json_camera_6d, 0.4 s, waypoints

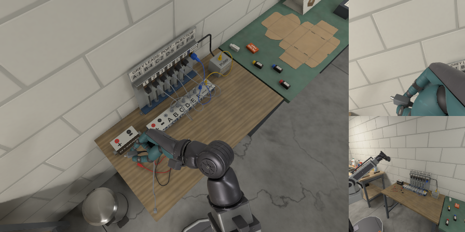R -108 108 581, -75 53 39, -38 -83 40, 0, tips 16 39 122, 16 64 122, 7 33 70, -8 29 64, -17 31 56. Base. Camera 1949, -2 -43 -90
{"arm": {"position": [-0.108, 0.108, 0.581], "rotation": [-0.541, -0.149, -0.828, -0.381, -0.834, 0.399], "gripper": 0.000, "thumb": [0.016, 0.039, 0.122], "index": [0.016, 0.064, 0.122], "middle": [0.007, 0.033, 0.070], "ring": [-0.008, 0.029, 0.064], "little": [-0.017, 0.031, 0.056]}, "base": [0.000, 0.000, 0.000]}

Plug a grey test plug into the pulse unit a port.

{"arm": {"position": [-0.108, 0.107, 0.581], "rotation": [-0.541, -0.149, -0.827, -0.381, -0.834, 0.399], "gripper": 0.000, "thumb": [0.017, 0.048, 0.118], "index": [0.016, 0.055, 0.120], "middle": [0.007, 0.033, 0.069], "ring": [-0.008, 0.029, 0.063], "little": [-0.016, 0.031, 0.057]}, "base": [0.000, 0.000, 0.000]}
